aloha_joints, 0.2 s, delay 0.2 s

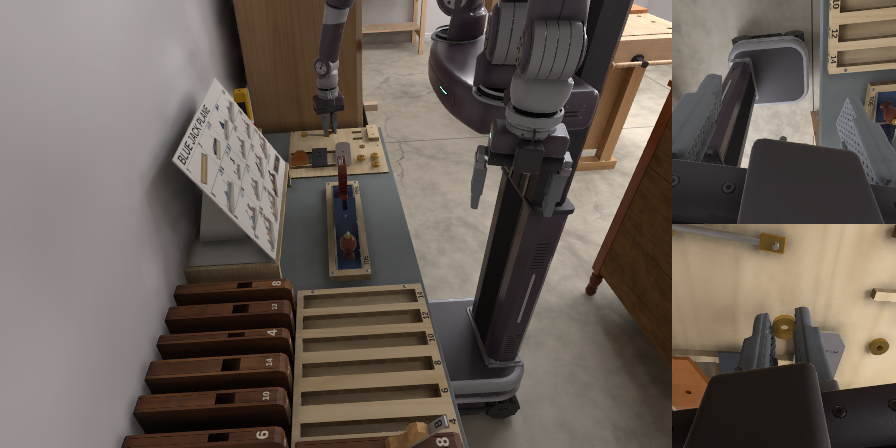R joints 31 60 37 67 -1 16 44, 401 -398 50, 0 -1 -100, -96 -26 0, 19. L joints 75 6 23 127 1 25 -1, 132 442 323, 0 -1 -100, 96 -28 0, 94. Torso joints 932. Base. Camera 400 971 716, 0 -79 -62, -100 4 -5
[1.305, 0.099, 0.409, 2.210, 0.011, 0.432, -0.025, 1.00, 0.547, 1.047, 0.644, 1.175, -0.020, 0.271, 0.776, 0.20, 0.932, 0.000, 0.000, 0.000]

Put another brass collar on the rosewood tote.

[1.305, 0.099, 0.409, 2.210, 0.013, 0.433, -0.027, 1.00, 0.373, 0.770, 0.744, 1.431, -0.017, 0.200, 0.947, 0.16, 0.932, 0.000, 0.000, 0.000]
